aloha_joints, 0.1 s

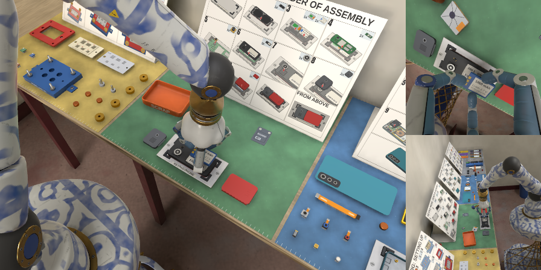R joints -36 36 -50 125 51 45 33, 424 -9 51, -1 12 -99, 11 -99 -12, 34, tips 0 -22 131, 23 11 132, -24 11 132. Torso joints 537. Base. Camera 141 -272 647, 44 39 -81, 65 -76 -1
[-0.627, 0.630, -0.872, 2.179, 0.895, 0.786, 0.579, 0.24, 0.000, -0.022, 0.131, 0.023, 0.011, 0.132, -0.024, 0.011, 0.132, 0.537, 0.000, 0.000, 0.000]

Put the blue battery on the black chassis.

[-0.634, 0.643, -0.839, 2.197, 0.930, 0.758, 0.576, 0.13, 0.000, -0.022, 0.131, 0.018, 0.010, 0.130, -0.018, 0.011, 0.130, 0.537, 0.000, 0.000, 0.000]
